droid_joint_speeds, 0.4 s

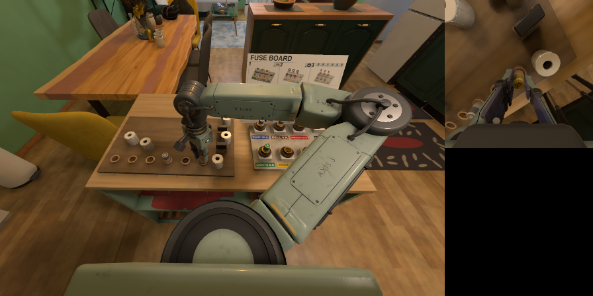R joints 56 105 -82 135 -73 85 -59, 545 82 66, 0 0 -100, -65 -76 0, 20. Torso joints 597. Base. Head 1 53. Camera 230 1 538, 60 1 -80, 1 -100 0

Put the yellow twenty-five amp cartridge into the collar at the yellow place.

[0.28, 0.09, 0.49, -0.17, 0.40, 0.33, -0.31, 0.87, 0.000, 0.000, 0.000, 0.000, 0.00, 0.00]
